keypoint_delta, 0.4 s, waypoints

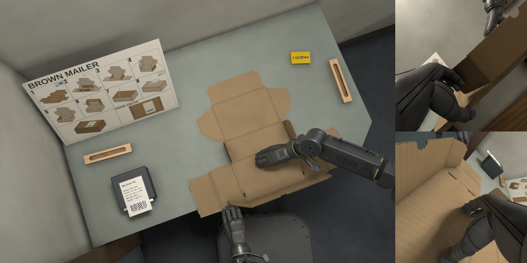R 267 1329 146, -2 100 0, -96 -2 -28, 81, tips 13 -8 103, 18 89 104, 4 91 105, -11 90 102, -24 88 86. L 132 1314 -32, -10 82 57, 15 58 -80, 43, tips 13 -11 104, 18 -67 105, 4 -66 105, -10 -68 102, -23 -70 92. Base. Camera 2092, 1 98 19, 100 -1 0

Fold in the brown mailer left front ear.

R500509500495497496515501503t502502500i500500500m498489502r500500500 L529470556507513459504526477t500499500i500500500m500498500r500500500l500499500 B500500500
